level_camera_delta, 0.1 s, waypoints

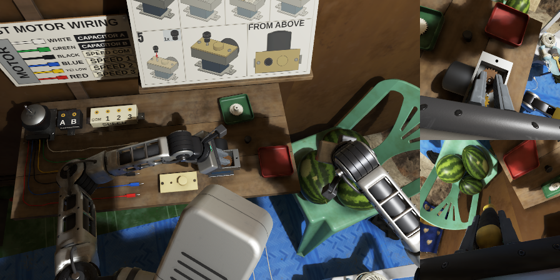R 312 832 344, 15 88 44, -97 4 25, 29. L 43 1004 395, 56 82 15, 25 0 -97, 14. Base. Camera 1860, 0 91 41, 100 0 0

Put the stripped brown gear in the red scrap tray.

R499500501500500500490 L500497500500500500486 B500500500
